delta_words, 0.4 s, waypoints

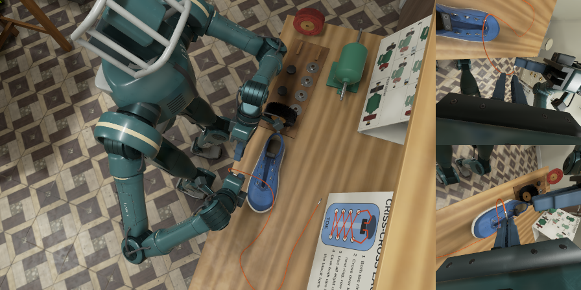R -32 1020 240, 28 74 62, 34 -68 65, 2. L -32 984 304, -24 79 -56, -33 -61 -72, 13. Base. Camera 1252, -9 94 32, 100 10 0

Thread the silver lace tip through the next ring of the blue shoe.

R right 3 down 17 away 3 tipnear 1 ccw 2 tipright 2 close 2 L left 15 down 29 near 24 ccw 2 tipleft 1 close 2 B500500500
